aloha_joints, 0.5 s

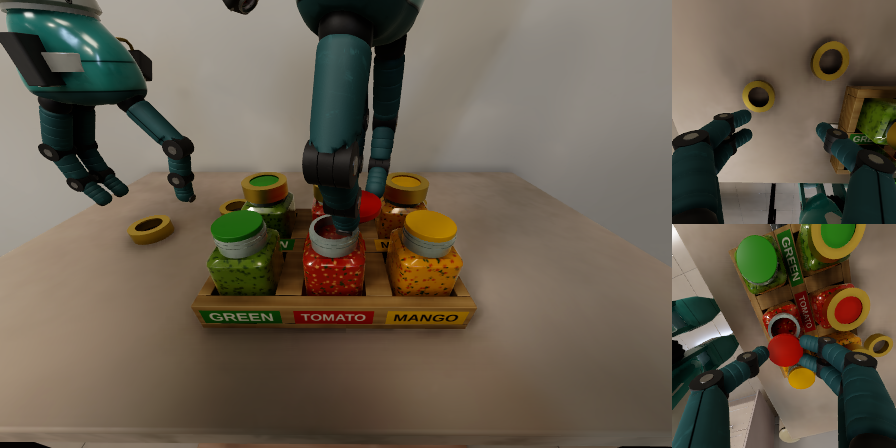R joints 113 41 -92 115 103 -72 111, 342 -14 118, 1 -1 -100, 96 -29 1, 32, tips 0 -25 145, 12 25 146, -12 24 146. L joints 89 68 -81 110 -85 79 -32, 430 219 80, -2 0 -100, -4 -100 0, 71, tips 0 45 146, 12 -44 147, -12 -44 146. Torso joints 481. Base. Head 0 35. Camera 196 0 193, 82 0 -57, 0 -100 0
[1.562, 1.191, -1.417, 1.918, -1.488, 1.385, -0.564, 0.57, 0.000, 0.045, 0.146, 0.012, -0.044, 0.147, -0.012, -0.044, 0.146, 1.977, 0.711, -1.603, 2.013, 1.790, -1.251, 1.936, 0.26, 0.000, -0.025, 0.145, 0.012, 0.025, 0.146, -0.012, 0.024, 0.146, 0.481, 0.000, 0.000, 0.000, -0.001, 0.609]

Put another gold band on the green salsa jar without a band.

[1.515, 1.213, -1.468, 1.823, -1.515, 1.317, -0.041, 0.57, 0.000, 0.045, 0.146, 0.012, -0.044, 0.147, -0.012, -0.044, 0.146, 1.968, 0.710, -1.606, 2.010, 1.789, -1.248, 1.931, 0.14, 0.000, -0.014, 0.142, 0.012, 0.017, 0.144, -0.012, 0.016, 0.144, 0.483, 0.000, 0.000, 0.000, -0.001, 0.608]
